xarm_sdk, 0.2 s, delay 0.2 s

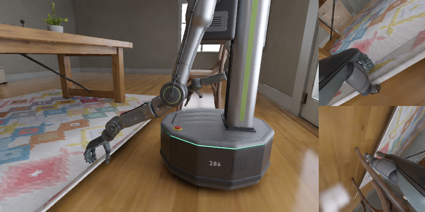R 190 -592 266, -6 -95 -31, 87 11 -49, 58, tips 82 105 103, 41 173 112, 7 187 116, -27 176 112, -58 147 98. L 581 233 78, 2 0 -100, -99 10 -2, 60, tips 18 -14 148, 25 -92 149, 5 -92 149, -15 -93 145, -33 -95 130. Camera 74 1044 613, 21 -94 -26, -98 -22 0
right.set_servo_cartesian([190.2, -592.1, 265.5, -122.5, 54.6, 149.0])
right.set_gripper_position(430)
right.move_thumb(81.7, 104.5, 102.9)
right.move_index(40.7, 173.4, 111.6)
right.move_middle(6.6, 186.8, 116.5)
right.move_ring(-27.0, 175.8, 111.6)
right.move_little(-58.1, 146.8, 98.5)
left.set_servo_cartesian([580.6, 233.5, 77.9, -178.6, 0.0, -95.9])
left.set_gripper_position(448)
left.move_thumb(18.3, -14.3, 148.0)
left.move_index(24.8, -92.4, 148.9)
left.move_middle(4.9, -92.2, 149.2)
left.move_ring(-14.8, -93.0, 144.7)
left.move_little(-32.9, -95.5, 130.0)

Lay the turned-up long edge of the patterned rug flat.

right.set_servo_cartesian([142.3, -603.3, 288.5, -95.6, 51.1, 170.1])
right.set_gripper_position(431)
right.move_thumb(81.2, 104.4, 103.5)
right.move_index(40.6, 173.4, 111.6)
right.move_middle(6.5, 186.6, 116.6)
right.move_ring(-26.9, 175.9, 111.4)
right.move_little(-58.0, 146.5, 98.3)
left.set_servo_cartesian([534.1, 238.0, 52.0, -177.2, 0.0, -95.8])
left.set_gripper_position(393)
left.move_thumb(17.3, -22.1, 148.0)
left.move_index(24.9, -92.1, 149.3)
left.move_middle(4.9, -91.6, 148.6)
left.move_ring(-14.8, -93.2, 144.6)
